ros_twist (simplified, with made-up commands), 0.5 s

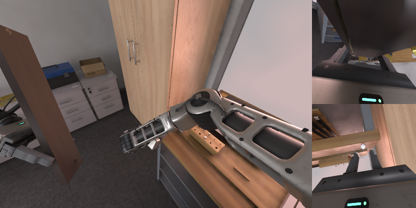R 475 -71 39, 53 -65 -54, 78 63 0, 33. L 315 240 229, -24 -80 -55, -86 -8 50, 87. Base. Camera 124 -8 541, 75 -8 -66, -10 -99 0

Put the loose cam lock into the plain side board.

right_twist: {linear: {x: 0.008, y: -0.009, z: -0.021}, angular: {x: 0.00, y: 0.00, z: -0.03}}
right_gripper: {position: 0.033}
left_twist: {linear: {x: 0.000, y: 0.000, z: 0.000}, angular: {x: 0.00, y: 0.00, z: 0.00}}
left_gripper: {position: 0.066}
cmd_vel: {linear: {x: 0.000, y: 0.000}, angular: {z: 0.000}}
